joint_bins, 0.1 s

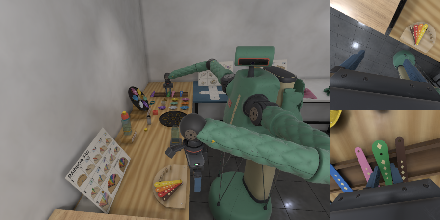R joints 76 96 -93 80 -85 74 86, 499 -965 27, 0 0 -100, 97 -23 0, 30. L joints 8 99 10 112 106 -103 24, 556 613 383, 0 0 -100, 0 -100 0, 110. Torso joints 602. Base. Camera 668 1114 934, -5 -88 -47, -99 9 -7

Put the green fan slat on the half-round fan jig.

128 128 129 128 128 129 128 62 128 128 128 128 128 128 128 255 128 128 128 128
